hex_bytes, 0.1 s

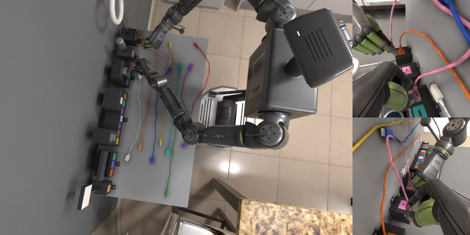R -159 1053 539, -80 60 6, -10 -5 -99, 0, tips 14 36 125, 16 58 127, 6 44 67, -10 41 59, -21 41 54. L -215 1083 422, -81 58 9, -10 2 -100, 0, tips 15 -36 124, 16 -56 126, 7 -45 63, -10 -43 56, -22 -41 51. Base. Camera 1131, 0 99 14, 100 -1 0

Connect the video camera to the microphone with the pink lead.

800800800800800800FFF8008008008008008008008008008008008008008008007F57F7807800800800FEA8008008008008008008008008008017F67ED800800800800800800
